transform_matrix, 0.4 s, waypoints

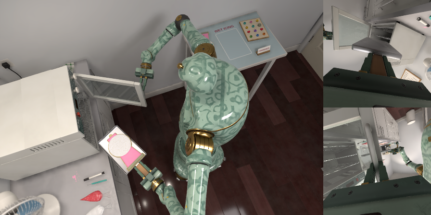R 394 -148 241, 6 97 -25, -100 6 0, 12. L 328 318 231, 81 -58 -10, 59 81 1, 28. Base. Camera 89 502 1428, 13 -41 -91, -99 -14 -8
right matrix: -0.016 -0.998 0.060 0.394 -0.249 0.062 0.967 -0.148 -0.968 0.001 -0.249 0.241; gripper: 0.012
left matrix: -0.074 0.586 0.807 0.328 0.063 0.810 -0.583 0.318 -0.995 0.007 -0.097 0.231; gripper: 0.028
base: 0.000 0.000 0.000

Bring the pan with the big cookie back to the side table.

right matrix: -0.046 -0.983 0.177 0.402 -0.256 0.183 0.949 -0.079 -0.966 -0.002 -0.260 0.239; gripper: 0.000
left matrix: -0.069 0.452 0.889 0.294 0.040 0.892 -0.450 0.364 -0.997 0.004 -0.080 0.229; gripper: 0.017
